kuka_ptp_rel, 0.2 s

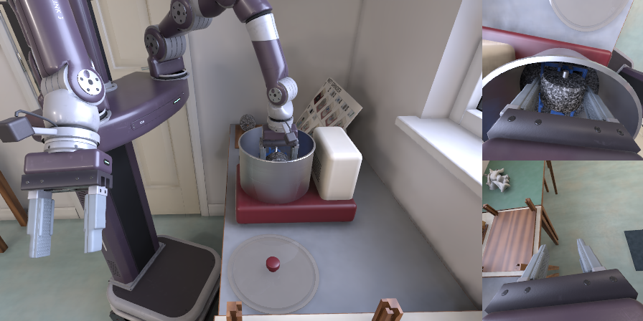R joints 36 -19 59 115 -128 25 -29, 311 -463 349, 31 -63 -71, -90 -44 0, 56. L joints -16 56 1 99 0 24 126, 472 73 178, 0 0 -100, -94 -34 0, 79. Torso joints 774. Base. Camera 613 -611 628, -30 79 -53, 94 34 -2

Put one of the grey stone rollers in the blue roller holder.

L: PTP_REL {A1 0.04, A2 1.66, A3 0.53, A4 -1.10, A5 -0.01, A6 -1.08, A7 -0.03}
L: GRIP(68.8)
